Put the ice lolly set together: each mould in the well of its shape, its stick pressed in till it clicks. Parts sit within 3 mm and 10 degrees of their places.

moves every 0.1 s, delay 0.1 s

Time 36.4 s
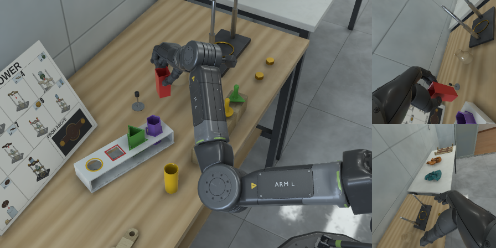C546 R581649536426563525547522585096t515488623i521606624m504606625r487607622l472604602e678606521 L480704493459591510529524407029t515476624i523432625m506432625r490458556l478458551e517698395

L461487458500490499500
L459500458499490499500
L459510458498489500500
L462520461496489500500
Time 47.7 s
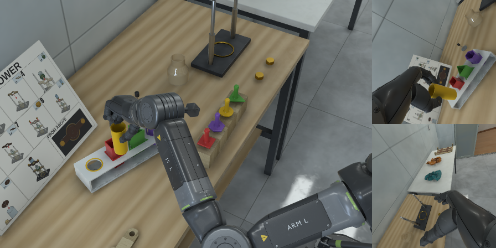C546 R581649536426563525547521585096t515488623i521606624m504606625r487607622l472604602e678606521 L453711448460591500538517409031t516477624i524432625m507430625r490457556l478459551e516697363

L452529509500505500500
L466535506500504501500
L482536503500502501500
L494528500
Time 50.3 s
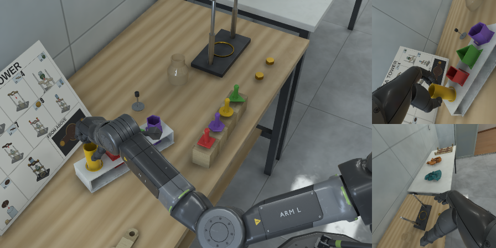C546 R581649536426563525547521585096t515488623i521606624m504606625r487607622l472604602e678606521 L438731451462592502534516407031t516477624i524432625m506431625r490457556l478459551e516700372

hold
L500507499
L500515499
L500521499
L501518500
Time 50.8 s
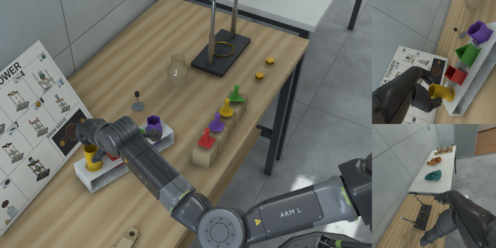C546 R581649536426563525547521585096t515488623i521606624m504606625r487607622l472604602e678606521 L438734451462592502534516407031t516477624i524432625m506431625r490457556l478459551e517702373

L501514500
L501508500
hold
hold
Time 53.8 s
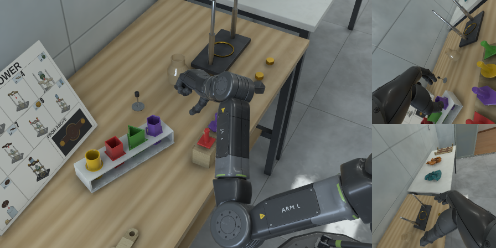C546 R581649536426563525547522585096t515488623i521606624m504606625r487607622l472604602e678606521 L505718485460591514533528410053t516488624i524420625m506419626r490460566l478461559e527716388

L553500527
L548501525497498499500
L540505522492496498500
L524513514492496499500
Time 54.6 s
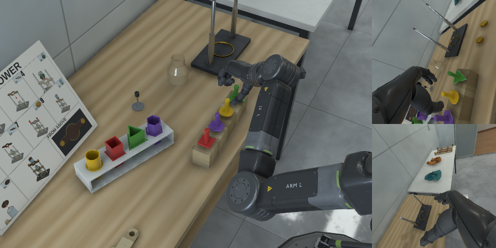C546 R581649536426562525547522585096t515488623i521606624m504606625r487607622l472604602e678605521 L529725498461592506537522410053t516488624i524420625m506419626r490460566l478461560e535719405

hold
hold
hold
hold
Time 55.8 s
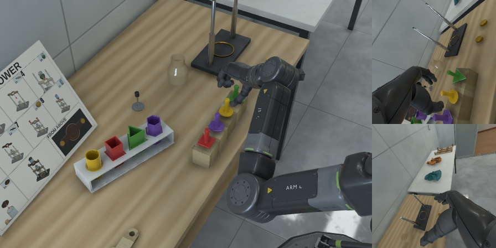C546 R581649536426562525547522585096t515488623i521606624m504606625r487607622l472604602e678605521 L528726498461592506537522410052t515487624i524420625m506420626r490460566l478461560e535719404

L499522498t500498500i500501500m500501500
L500523499t501492499i500503500m500503499r500500499l501500499
L500522499t500498500i500504500m500504500r500500501l501500500
L500517500500500500500t500496500i500505500m500505500
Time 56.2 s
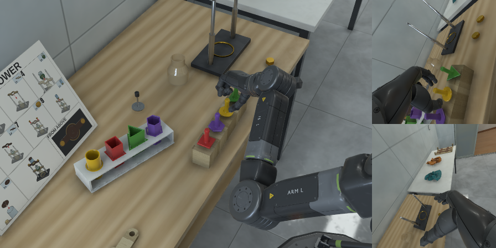C546 R581649536426563525547522585096t515488623i521606624m504606625r487607622l472604602e678605521 L528734497462592506537521410036t515478624i524427625m506427625r490460565l479461559e537723401

L500510499t500497500i500504500m500504500r500500501
Lt500495499i500503499m500502499r500500499
Lt501489498i499506499m500505498r500500497l500500497
Lt500501500i500501500m500501500r500500499l500501500
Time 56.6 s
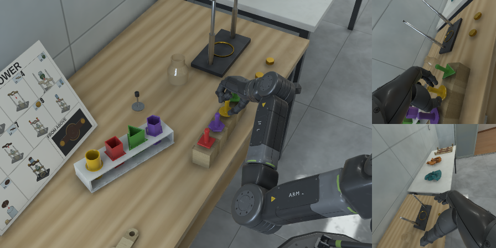C546 R581649536426562525547522585096t515488623i521606624m504606625r487607622l472604602e678606521 L528737497462592506537521410026t515473624i524432625m506432625r490460565l479461559e538724400

Lt500497500i500502500m500503500l500500499
L499500499t499501501i501502500m500502501r500500502l500500501
L499501500i500504501m500504501
Lt500498501m500504501l500500501
Lt500497500i500504500m500505500
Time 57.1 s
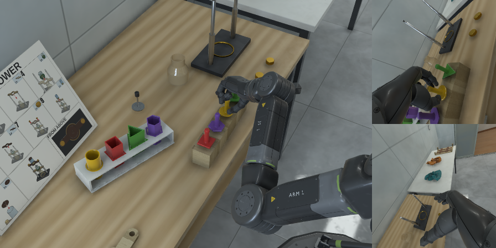C546 R581649536426562525547522585096t515488623i521606624m504606625r487607622l472604602e678606521 L528737497462592506538521410021t515472624i524436626m506436625r490460566l479461559e538724400

L500500499t500496500i500507499m500506499
Lt500495500m500506500
Li500505500m500505500
Lt500496500i500504500m500505500
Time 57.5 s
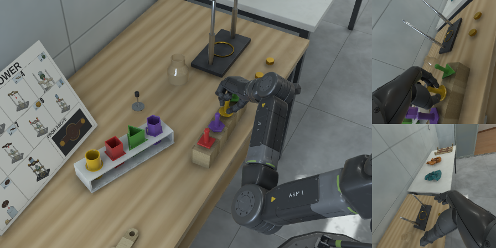C546 R581649536426562525547522585096t515488623i521606624m504606625r487607622l472604602e678606521 L528738497462592506538521410010t515467624i524442625m506442625r490460566l479461560e538724400

Lt499500500i500504500m500506500
Lt500497499i500501499m500502499
L500497499t501490497i499503499m499503498r500500498l500500498e497496501
L500492499t502482494i498505498m499505496r500500497
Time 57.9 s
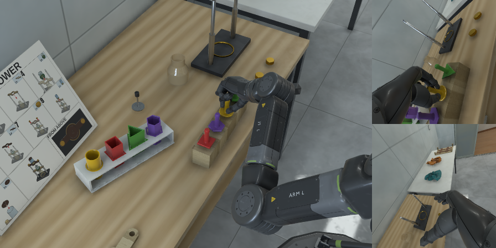C546 R581649536426562525547522585096t515488623i521606624m504606625r487607622l472604602e678605521 L528737497462592506538521410007t515467625i524445625m507445626r490460566l479461560e538724400

L499486499t502482494i498507497m499507496l501500497
L499483499i498509496m500508496r500500497l501499497
L499478500t501485495r500500497
L500473500i498509497r500500497l500500498
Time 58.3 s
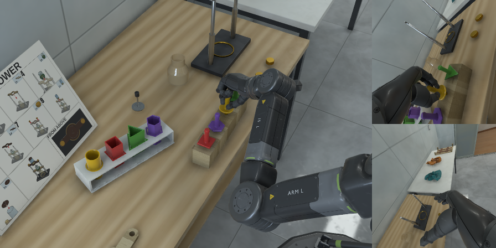C546 R581649536426562525547522585096t515488623i521606624m504606625r487607622l472604602e678605521 L528733497462592506537521410004t516464624i524444625m506445625r490460563l479460556e536721402

L500470500r500500497l500500498
L500472499
L499479499r500499497l500499498
L500488499
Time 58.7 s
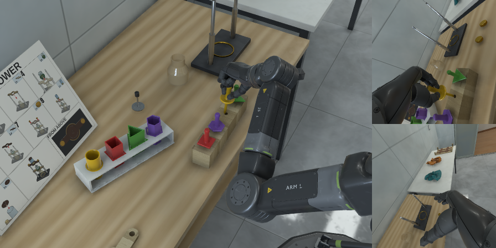C546 R581649536426562525547522585096t515488623i521606624m504606625r487607622l472604602e678605521 L528723498462592506537521410004t515464624i523444625m507446625r490460560l479460554e534718406

hold
L500499499m499507497r499499498l500499498
hold
L498499498
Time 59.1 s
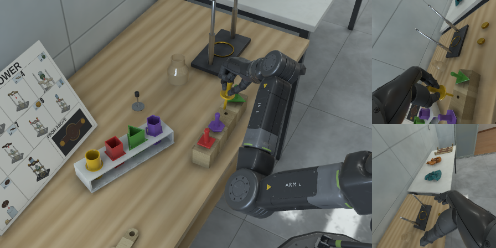C546 R581649536426562525547522585096t515488623i521606624m504606625r487607622l472604602e678605521 L528721497462592506537521410004t515464624i523444625m506446625r490459557l478459552e534717406

L489494494
L478489488501501500500r500498499
L465483481502502501500
L457481476503502501500
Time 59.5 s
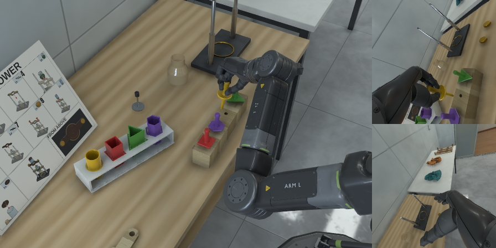C546 R581649536426562525547522585096t515488623i521606624m504606625r487607622l472604602e678605521 L523719495462592506537522410004t515464624i523444625m506446625r490457556l478458551e531716402

L452478473503502501500e479487468
L451479473503502500500e480485467
L450480473503502501500
L449483473
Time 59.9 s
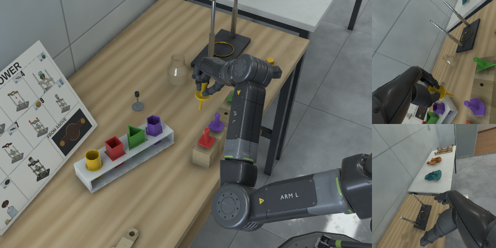C546 R581649536426562525547522586096t515488623i521606624m504606625r487607622l472604602e678605521 L506711486461592511534525409004t515464624i523444625m506446625r490457556l478458551e524711389

L449485472501501501500
L447487471501501501500
L447490471
L447492471
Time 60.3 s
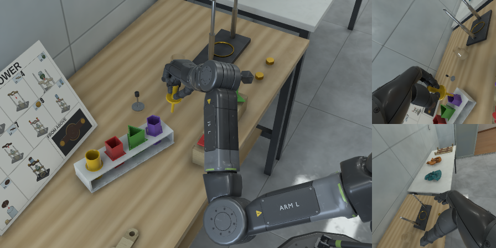C546 R581649536426562525547522585096t515488623i521606624m504606625r487607622l472604602e678605521 L486706476460591513532527409004t515464624i523444625m506446625r490457556l478458551e520706379

L448494472
L448496472500501501500t500484495m500506497
L448498472
L448499472499501501500
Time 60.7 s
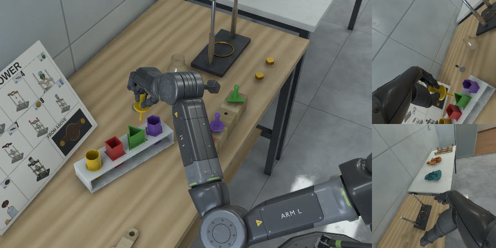C546 R581649536426562525547522586096t515488623i521606624m504606625r487607622l472604602e678605521 L466704466460591513531527409004t515464624i523444625m506446625r490457556l478458551e517701372

L447499472
L448501473498500500500
L454509476497500496500
L461518481495500491500
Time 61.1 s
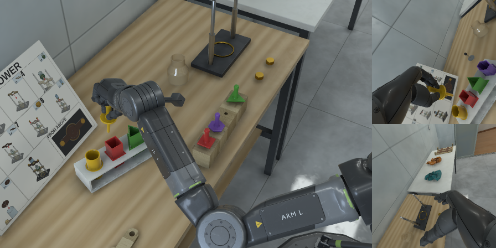C546 R581649536426563525547521586096t515488623i521606624m504606625r487607622l472604602e678605521 L447705455460591512531525408004t515464624i523444625m507446625r490457556l478458551e515696372

L475525488495499491500
L486524493496499493500
L496517497
hold
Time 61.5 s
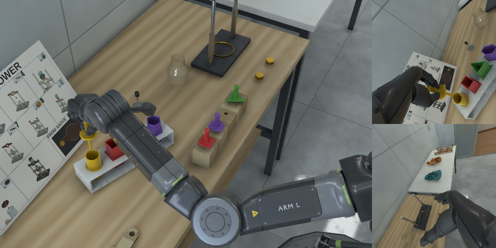C546 R581649536426563525547521585096t515488623i521606624m504606625r487607622l472604602e678605521 L438714451471595506534516407004t515464624i523444625m507446625r490457556l478458551e513693376

L501500499
hold
hold
hold
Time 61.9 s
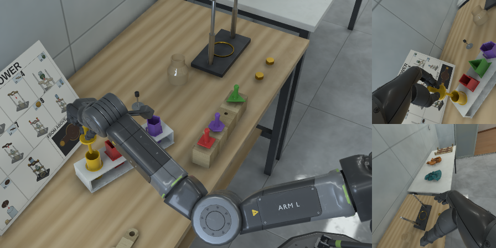C546 R581649536426563525547521585096t515488623i521606624m504606625r487607622l472604602e678605521 L437715451471595506534516407004t515464624i523444625m507446625r490457556l478458551e514693376

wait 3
L501498500
hold
hold
L502500501499500499500
L503502501
L503506500
L502510499
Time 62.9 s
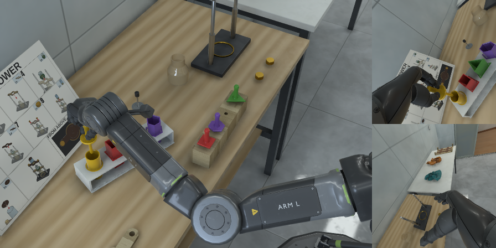C546 R581649536426563525547521585096t515488623i521606624m504606625r487607622l472604602e678605521 L438715451472596505534515407004t515464624i523444625m507446625r490457556l478458551e514694376

L500517499
L500523500
L501527500
L501525500
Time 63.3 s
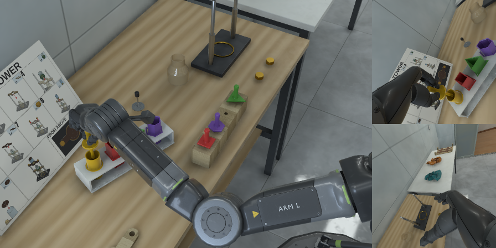C546 R581649536426563525547521585096t515488623i521606624m504606625r487607622l472604602e678605521 L438722451472596505534515407004t515464624i523444625m507446625r490457556l478458551e515697376

L500519500
L501513500
L501509500
L501509499
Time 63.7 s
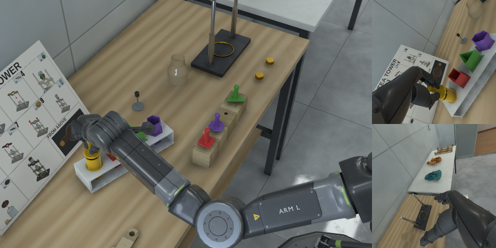C546 R581649536426563525547521585096t515488623i521606624m504606625r487607622l472604602e678605521 L438730451472596505534515407004t515464624i523444625m507446625r490457556l478458551e516700376

L500510499
L501511499
L501511499
hold
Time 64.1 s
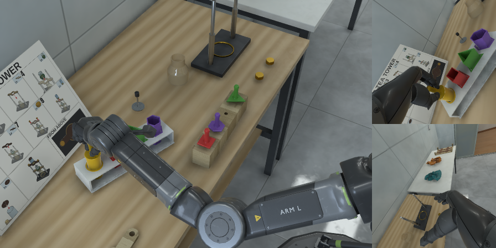C546 R581649536426562525547522586096t515488623i521606624m504606625r487607622l472604602e678605521 L438731451471595506534516407004t514464624i523444625m507446625r490457556l478458551e517701376

hold
L500502499
L500496499
L500490500
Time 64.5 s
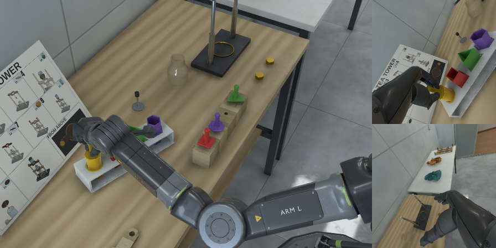C546 R581649536426563525547521586096t515488623i521606624m504606625r487607622l472604602e678605521 L438731451471596505534515407004t514464624i523444625m507445625r490457556l478458551e516700377

L500486500
hold
L501493499
hold
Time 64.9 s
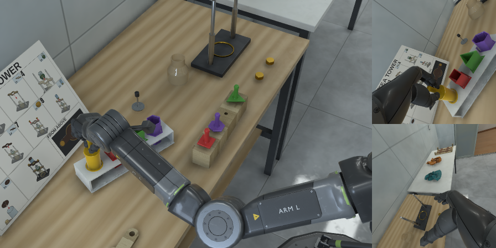C546 R581649536426563525547521585096t515488623i521606624m504606625r487607622l472604602e678605521 L438727451471596505534515407004t514464624i523444625m507445625r490457556l478458551e516699377

hold
hold
L500503500
L500507500
L501510500t502484494
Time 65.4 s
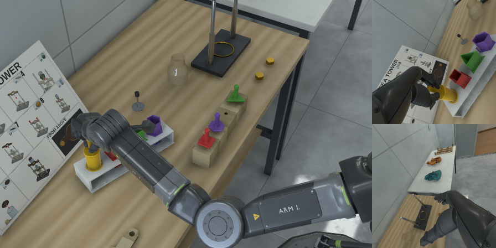C546 R581649536426563525547521585096t515488623i521606624m504606625r487607622l472604602e678605521 L438728451471596505534515407004t514464624i523444625m507445625r490457556l478458551e516699377

L501508499
hold
hold
hold
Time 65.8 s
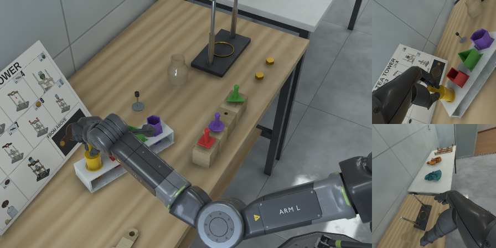C546 R581649536426563525547521585096t515488623i521606624m504606625r487607622l472604602e678605521 L438731451471596505534515407004t515464624i523444625m507445625r490457556l478458551e516700377

hold
L500500500
L500501500
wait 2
Lt502488496i499507497m499505498
L501502499t501496499i500502499m500502499
Lt500501500i500499500m500499500
Lt500501500i499498500
Lt500502500i499498500m500498500
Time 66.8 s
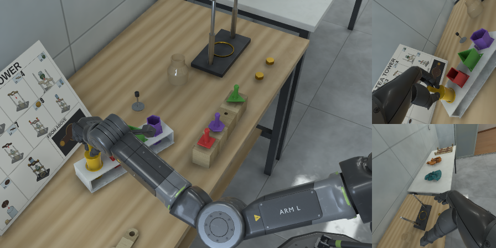C546 R581649536426563525547521585096t515488623i521606624m504606625r487607622l472604602e678605521 L438731451471596505534515407006t515465624i524443625m506444625r490457556l478458551e516700377

L500500500t500502500i500498500m500497500
L500494500t500506500i500494500m500492500r500501501l500501501
L500487500t500512500i500488500m500487500r500501502l501502503
L500483500t500510500i500489500r500502506l501502505
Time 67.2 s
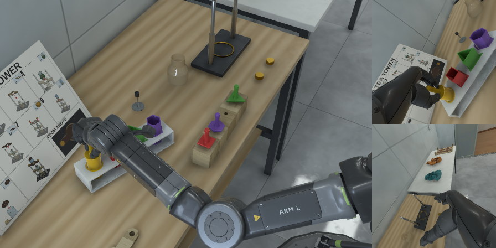C546 R581649536426563525547521585096t515488623i521606624m504606625r487607622l472604602e678605521 L438730451472596505534515407015t515469624i523439625m506439625r490457556l478459551e516700377

L501481500t500506500r500501504
L505478501500501500500r500502506
L512474504501501501500r500501505l500500502
L527478509502502503500
